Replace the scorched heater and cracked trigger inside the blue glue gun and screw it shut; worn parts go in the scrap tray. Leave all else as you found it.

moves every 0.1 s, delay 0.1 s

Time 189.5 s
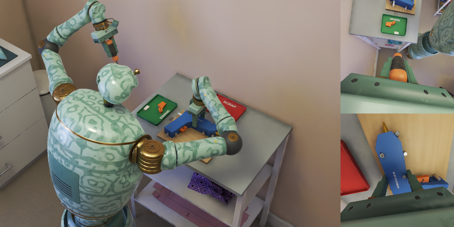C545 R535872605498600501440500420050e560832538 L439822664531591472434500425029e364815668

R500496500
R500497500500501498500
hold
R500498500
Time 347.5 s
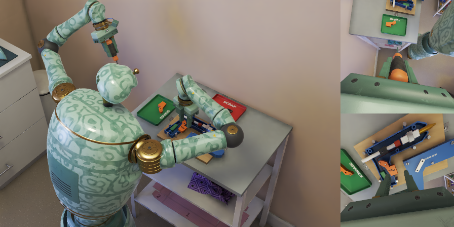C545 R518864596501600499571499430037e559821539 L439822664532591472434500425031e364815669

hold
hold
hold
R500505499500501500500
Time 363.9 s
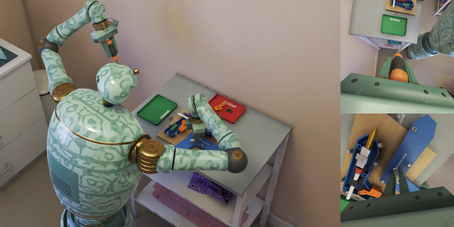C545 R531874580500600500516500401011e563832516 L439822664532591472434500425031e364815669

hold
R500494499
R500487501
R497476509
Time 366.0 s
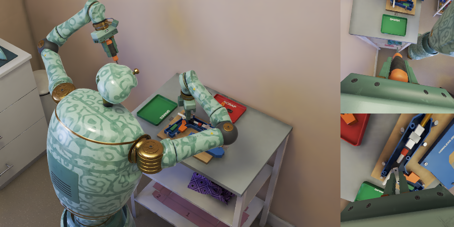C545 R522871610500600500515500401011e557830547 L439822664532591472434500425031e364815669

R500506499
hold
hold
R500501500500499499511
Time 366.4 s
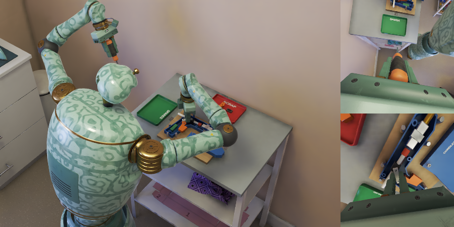C545 R522872610500600500515500401011e557831547 L439822664532591472434500425031e364815669

hold
R500501500500500500500
hold
R500500499
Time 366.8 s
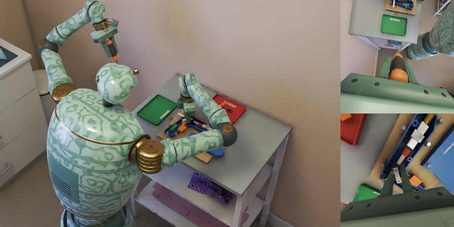C545 R522873610500600500515500401022e557831547 L439822664532591472434500425031e364815669

R500495499
R501489498500501500500
R506482489500508500500
R511479476500516500540
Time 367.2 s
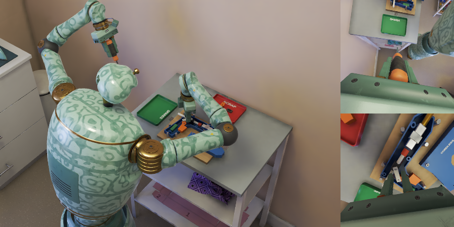C545 R523869608500600500511500401022e557829546 L439822664532591472434500425031e364815669

R518482464500523500540
R522489457500528500529
R523495453499530500500
R522499453499530500500
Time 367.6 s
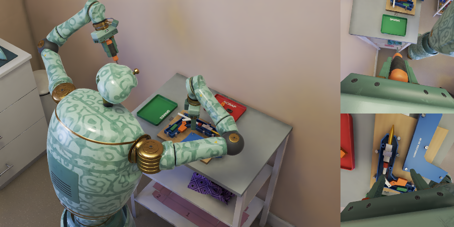C545 R532864592500600501474501404069e562828528 L439822664532590472434500425031e364815669

R520503458499527500500
R517506464499523500500
R513509473499516500500
R509510482499510500500
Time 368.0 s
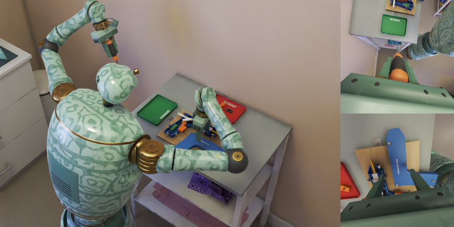C545 R539866577500600501444500417069e563831511 L439822664532591472434500425031e364815669

R504507491500505500500
hold
R500500499
hold
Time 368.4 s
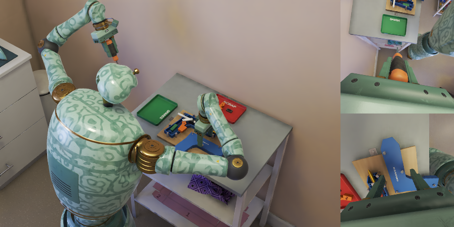C545 R540868574500600501440500420069e562832508 L439822664532591472434500425031e364815669

R500501500
R499506502
R498513503
R498517502
R499518500
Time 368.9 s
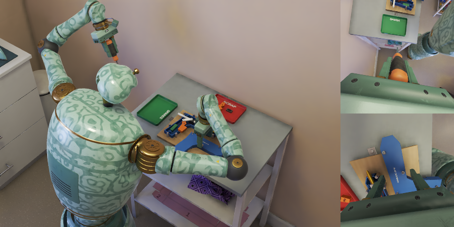C545 R540873576500600500440500420069e562834509 L439822664532591472434500425031e364815669

R500516499
R500512499
R499506500
R499502500
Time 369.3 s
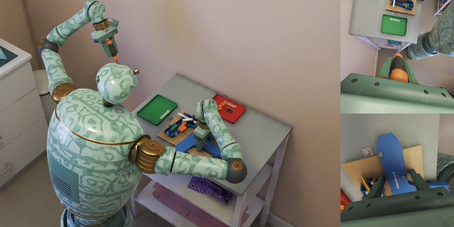C545 R540878575500600500440500420069e562837508 L439822664532591472434500425031e364815669

hold
hold
R500499499500500500460
R500499500500500500460
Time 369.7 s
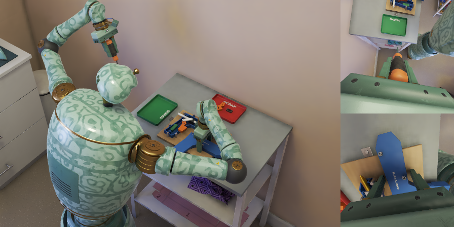C545 R540878575500600500440500420057e562837508 L439822664532591472434500425031e364815669

R500499500500500500460
R500499500500500500490
R500499499500500500490
R499499499500500500490
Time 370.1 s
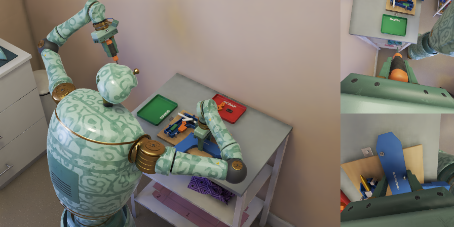C545 R540878576500600500440500420050e562837508 L439822664532591472434500425031e364815669

hold
hold
hold
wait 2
R500492500
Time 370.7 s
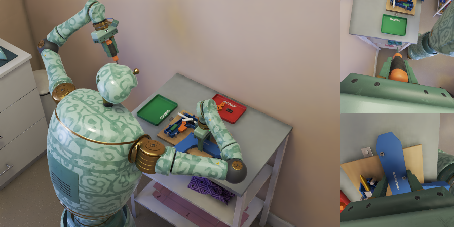C545 R540878575500600500440500420050e562837508 L439822664532591472434500425031e364815669

R500485500
R500481500
R499480501
R498476509
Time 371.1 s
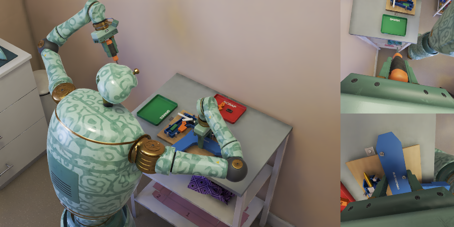C545 R540872576500600500440500420050e562834509 L439822664532591472434500425031e364815669

R496473520
R494477534
R492484544
R491492546
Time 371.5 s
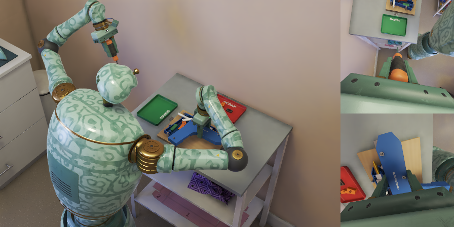C545 R538863586500600500440500420050e563829524 L439822664532591472434500425031e364815669

R491498543
R493505535
R495510526
R497511514
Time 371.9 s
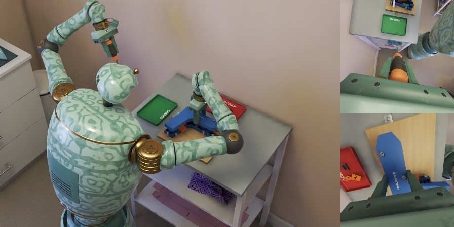C545 R535863603500600500440500420050e560829539 L439822664532591472434500425031e364815669

R499510504
hold
hold
hold
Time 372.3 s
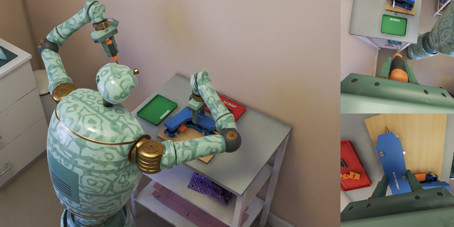C545 R535866605500600500440500420050e559830540 L439822664532591472434500425031e364815669

R499505499
R499511499500499500500
R500514499
R500513499
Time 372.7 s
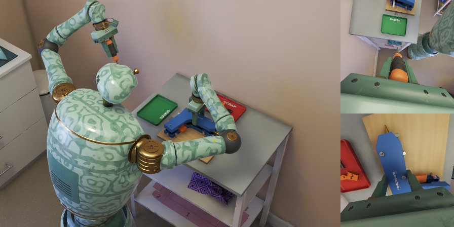C545 R534870605500600500441500419050e559833539 L439822664532591472434500425031e364815669

R499511499
R499509499
R499507499
hold
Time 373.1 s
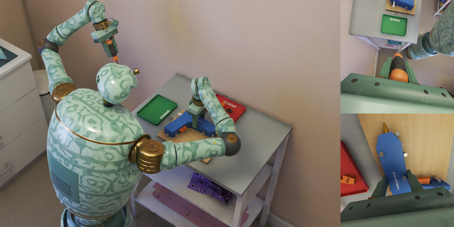C545 R535873605500600501441501420050e559835539 L439822664532591472434500425031e364815669

hold
hold
R499503499500499500518
hold
hold
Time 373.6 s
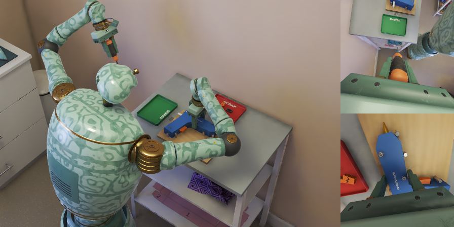C545 R534874605500600500441500419068e559835539 L439822664532591472434500425031e364815669

hold
R499492499
R500480500
R500474501501494502500
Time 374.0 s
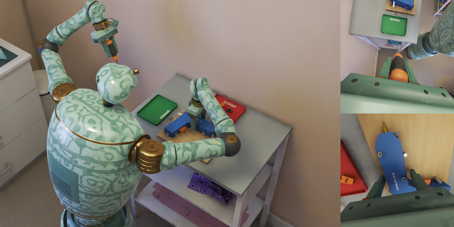C545 R534872605500600500441500419068e559833539 L439822664532591472434500425031e364815669

R501477501503482506500
R501483501506469509500
R501488502510459511500
R499490503514455511488
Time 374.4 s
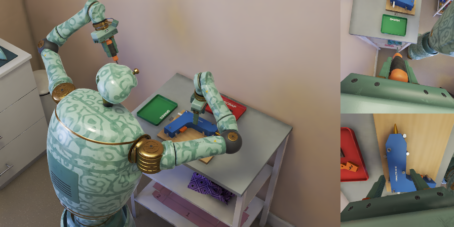C545 R535864605490599505470502405068e560830536 L439822664532591472434500425031e364815669

R499491502517454510500
R499490502519455509500
R499490502521455508500
R500490503523456507500
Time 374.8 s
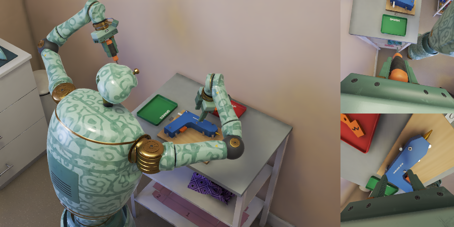C545 R534860607469594515532526409056e562832530 L439822664532591472434500425031e364815669

R500491503526458505500
R501491502528459504500
R502491502530460503500
R503492503533462503500
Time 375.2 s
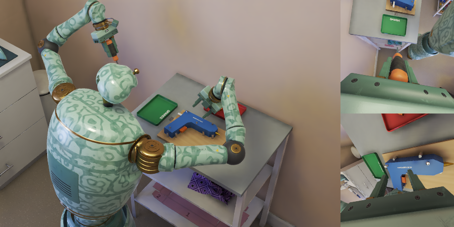C545 R535856608451583524572555458056e562835526 L439822664532591472434500425031e364815669

R504493503535464502500
R504494503536466500500
R505495503538467499500
R505496503540469498500
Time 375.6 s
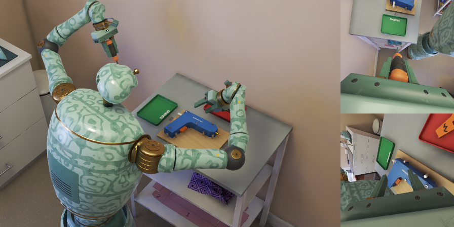C545 R536853609434568533575559528056e562840523 L439822664532591472434500425031e364815669

R505498503541472498500
R505499503543474497500
R505499503544476496500
R504499502535483497500
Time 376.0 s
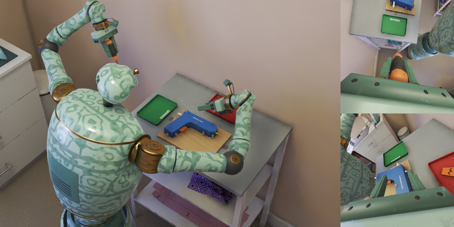C545 R539852611422549539554522581056e560846523 L439822664532591472434500425031e364815669

R501499501518492499500
hold
hold
R500500499500500499500
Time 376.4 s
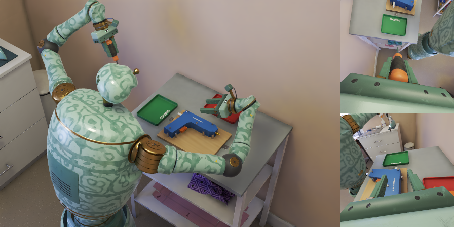C545 R540852611418540541545500590056e560848523 L439822664532591472434500425031e364815669

hold
hold
B500496495
B502486481
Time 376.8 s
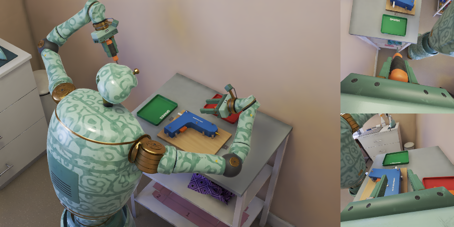C545 R540852611419541541545500589056e560848522 L439822664532590471433500425031e365815668

B503473463
B503464449
B503461446
B503467455
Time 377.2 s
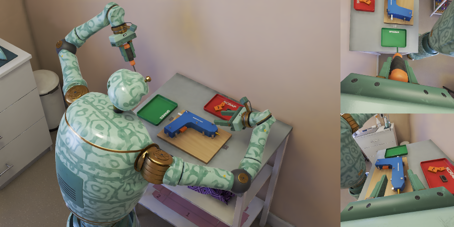C545 R561853585424541551556500583056e568848496 L468822651527591468424500435031e393815666

B502479472
hold
hold
hold
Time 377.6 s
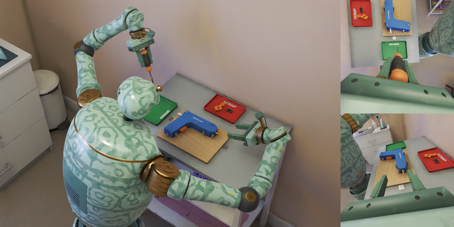C545 R567852575427541555560500580056e570848485 L477822646526591466421500439031e404815664

hold
hold
hold
hold
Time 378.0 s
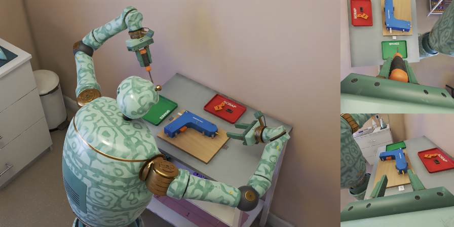C545 R567853575427541555560500580056e570848485 L477822646526591466421500439031e404815664

L501498497503505500500
L504496493507510500500
L509497484509512500500
L514500473509512501500
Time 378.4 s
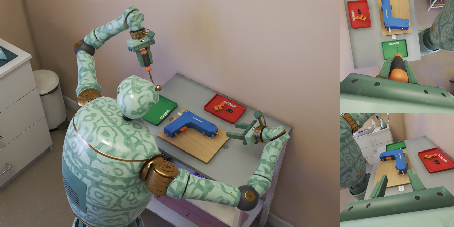C545 R567852575427541555560500580056e570848485 L479821643522593471415504448031e408812664

L519503462510512502500
L523504453510513503500
L526506447510513503500
L527508444510513503500
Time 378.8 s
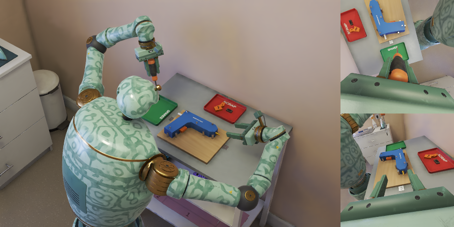C545 R567853575427541555560500580056e570848485 L488823624514597482406507465031e426807664

L527510443509512504500
L526510446508513505500
L523510453508513504500
L519510462507513504500
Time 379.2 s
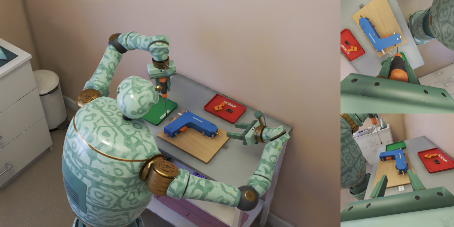C545 R567853575427541555560500580056e570848485 L499827602505600494401504484031e452800656

L513509474506513503500
L508507485504512503500
L503503494502508502500
hold
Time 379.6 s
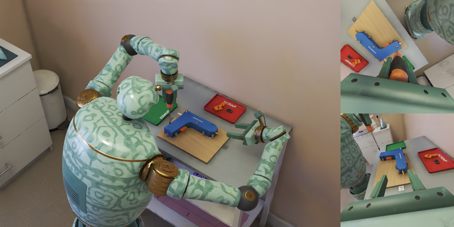C545 R567853575427541555560500580056e570848485 L503831595500600500400500501031e461797649

hold
L499507501500489500500
L499514501500481500500
L499516501500485500500
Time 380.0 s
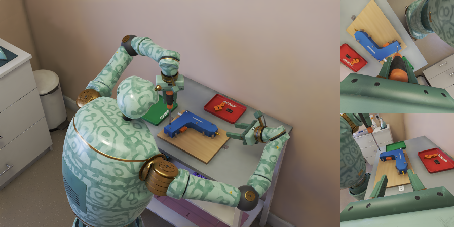C545 R567853575427541555560500580056e570848485 L503834595500600500401500488031e461800650

L499513500500499500500
L500507500500524500500
L501504500500546500500
L502504499500558500500
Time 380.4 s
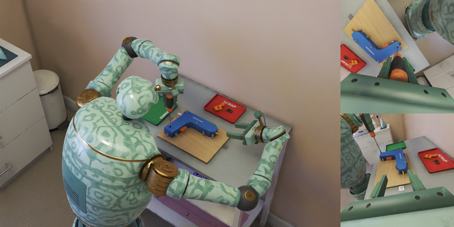C545 R567852575427541555560500580056e570847485 L503836595500600500401500516031e461801651

L502504499500561500500
L502504498500562500500
L501504498500561500500
L501504498500561500500
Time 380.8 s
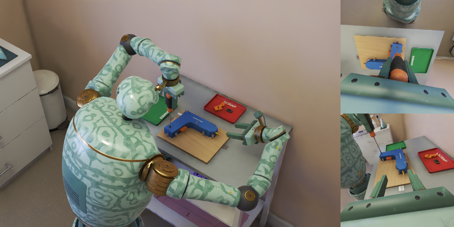C545 R567853575427541555560500580056e570848485 L504836594500600500448500586031e460796650

L500504498500561500500
L500504498500562500500
L499504498500562500500
L498504498500562500500
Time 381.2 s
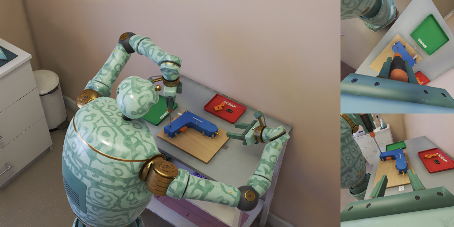C545 R567852575427541555560500580056e570848485 L504836593500600500533500595031e459793649

L498504498500561500500
L498504498500561500500
L498504499500561500500
L497504499500562500500
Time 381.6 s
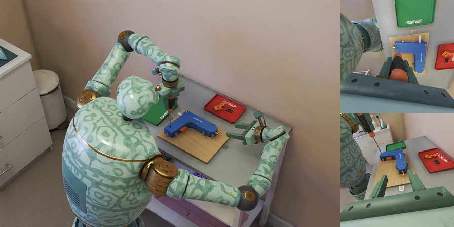C545 R567852575427541555560500580056e570848485 L503836593500600500593500536031e457791648

L497504500500562500500
L497504501500561501500
L498504501500561501500
L498504502500561500500
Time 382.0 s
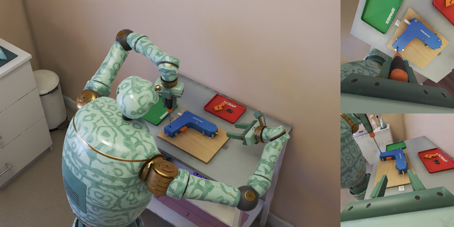C545 R567852575427541555560500580056e570848485 L502836593500600500587500451031e456789648

L498504502500562500500
L498504502500562500500
L499504502500558500500
L499504501500537500500
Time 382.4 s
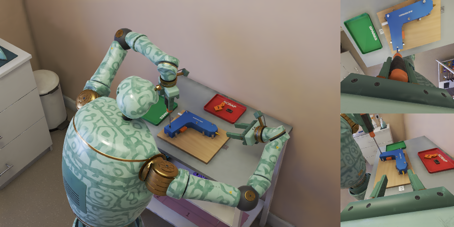C545 R567852575427541555560500580056e570848485 L502836594500600500520500402031e454788648

L499504501500515500500
hold
L500504500
L500503500
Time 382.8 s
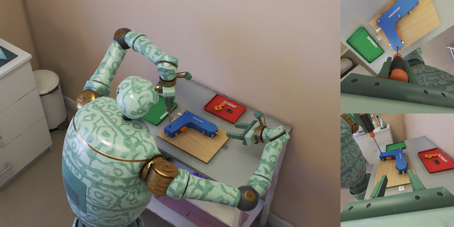C545 R567852575427541555560500580056e570848485 L502836594501600500507500400031e454788648

L500498500
L500494500500496501500
L500493499500476500500
L500496498500454500500
